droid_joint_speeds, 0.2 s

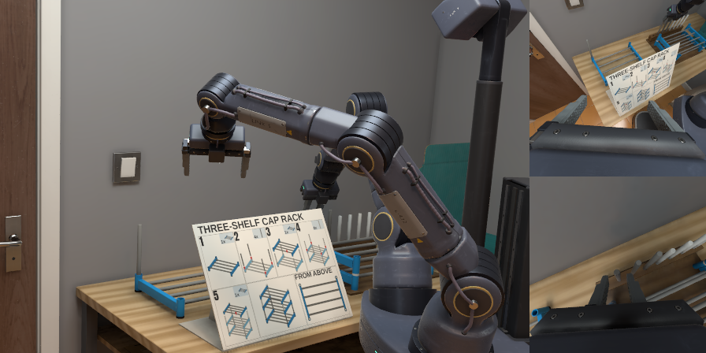R joints 65 19 -20 86 11 21 -9, 154 -791 185, 9 -57 -82, -99 -16 0, 32. L joints -16 43 27 52 0 78 -57, 522 -104 423, -4 -65 -76, -100 6 0, 110. Torso joints 588. Base. Camera 631 1385 677, -14 -97 -17, -99 13 6

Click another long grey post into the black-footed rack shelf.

[0.19, 0.37, 0.16, -0.28, 0.16, -0.09, -0.11, 0.71, 0.00, 0.00, 0.00, 0.01, 0.00, 0.00, 0.00, 0.00, 0.000, 0.000, 0.000, 0.00]
